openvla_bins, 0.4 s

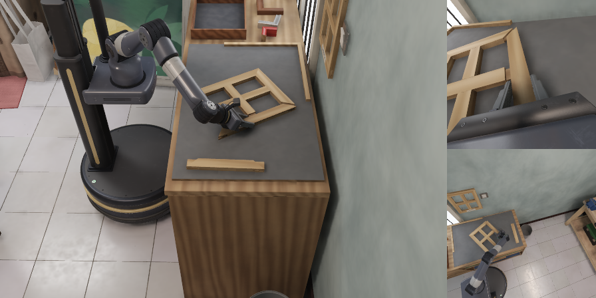R 95 -109 1783, 72 11 69, 48 64 -61, 40. Base. Camera 1253, -1 -69 -73

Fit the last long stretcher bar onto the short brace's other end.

123 121 135 128 128 128 61 128 128 128
